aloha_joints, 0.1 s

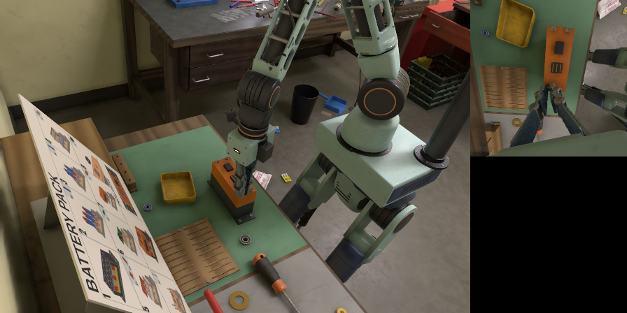R joints 57 28 59 130 -37 41 -80, 382 -35 112, 0 0 -100, -94 -33 0, 8. Torso joints 372. Base. Camera 790 469 795, -44 -60 -67, -85 51 11
[1.003, 0.480, 1.038, 2.276, -0.650, 0.717, -1.404, 0.06, 0.372, 0.000, 0.000, 0.000]

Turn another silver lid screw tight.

[0.898, 0.418, 0.911, 2.278, -0.541, 0.671, -0.989, 0.00, 0.371, 0.000, 0.000, 0.000]
